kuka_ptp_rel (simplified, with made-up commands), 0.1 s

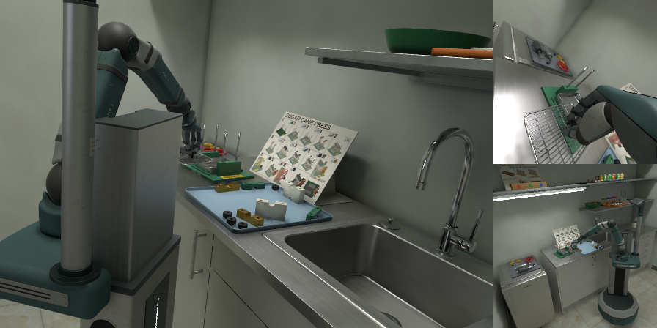R joints 99 16 107 8 0, -17 -595 1026, -3 -20 -98, -15 -97 20, 8, tips 15 34 124, 21 57 125, 3 58 125. Torso joints 571. Base. Camera -459 789 1371, 16 -95 -25, -97 -20 12

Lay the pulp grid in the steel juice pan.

PTP_REL {A1 -0.29, A2 1.03, A3 -1.63, A4 0.95, A5 0.30}
GRIP(0.0)
